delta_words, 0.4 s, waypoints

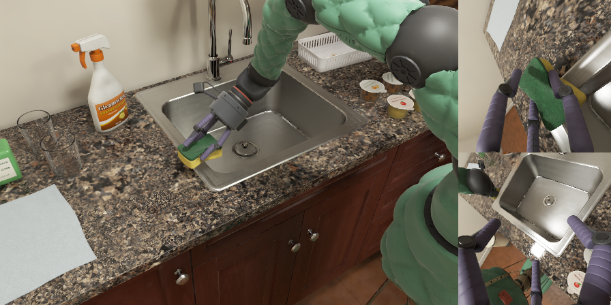R 349 437 970, -73 68 -1, -1 1 100, 102. L -79 627 731, -67 59 -44, -22 40 89, 47. Camera 1615, 0 66 75, 100 0 0

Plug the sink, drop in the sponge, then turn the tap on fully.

R right 1 tipaway 0 L right 58 down 38 away 89 tipaway 1 cw 6 tipright 1 close 2
